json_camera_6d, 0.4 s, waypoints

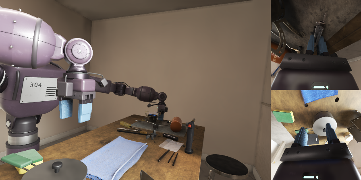R -170 71 438, -7 100 7, 91 9 -39, 56. L 197 226 1219, -10 98 -18, 7 18 98, 12. Camera 1210, 7 -100 -6
{"right": {"position": [-0.170, 0.071, 0.438], "rotation": [0.399, -0.034, 0.916, 0.915, 0.086, -0.395], "gripper": 0.056}, "left": {"position": [0.197, 0.226, 1.219], "rotation": [-0.993, -0.084, 0.084, 0.068, 0.183, 0.981], "gripper": 0.012}}

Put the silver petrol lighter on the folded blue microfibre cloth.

{"right": {"position": [-0.169, 0.071, 0.438], "rotation": [0.403, -0.026, 0.915, 0.913, 0.082, -0.400], "gripper": 0.056}, "left": {"position": [0.202, 0.190, 1.220], "rotation": [-0.993, -0.079, 0.087, 0.071, 0.185, 0.980], "gripper": 0.000}}
